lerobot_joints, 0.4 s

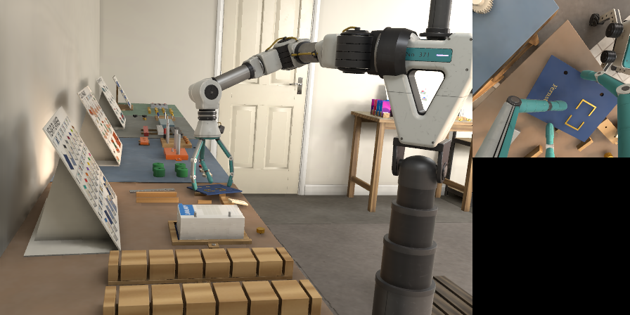R joints 91 128 -113 100 -87 67 87, 137 -617 820, 4 10 -99, 44 89 11, 92, tips 0 23 184, 60 30 201, -59 30 201. Torso joints 368. Base. Camera 1400 330 1222, -82 -54 -19, -56 82 6
{"j1.pos": 90.6, "j2.pos": 127.8, "j3.pos": -112.8, "j4.pos": 100.4, "j5.pos": -87.2, "j6.pos": 67.0, "j7.pos": 87.2, "grip.pos": 52, "thumb_x.pos": 0.0, "thumb_y.pos": 23.4, "thumb_z.pos": 183.9, "index_x.pos": 60.1, "index_y.pos": 29.8, "index_z.pos": 201.4, "middle_x.pos": -58.8, "middle_y.pos": 30.3, "middle_z.pos": 201.5, "t1.pos": 367.8, "forward.pos": 0.0, "left.pos": 0.0, "turn_left.pos": 0.0}

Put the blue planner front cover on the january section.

{"j1.pos": 88.5, "j2.pos": 129.7, "j3.pos": -105.8, "j4.pos": 102.9, "j5.pos": -86.3, "j6.pos": 72.1, "j7.pos": 88.0, "grip.pos": 43, "thumb_x.pos": 0.0, "thumb_y.pos": 23.2, "thumb_z.pos": 184.0, "index_x.pos": 38.2, "index_y.pos": 23.2, "index_z.pos": 201.8, "middle_x.pos": -35.2, "middle_y.pos": 23.8, "middle_z.pos": 202.2, "t1.pos": 367.2, "forward.pos": 0.0, "left.pos": 0.0, "turn_left.pos": 0.0}
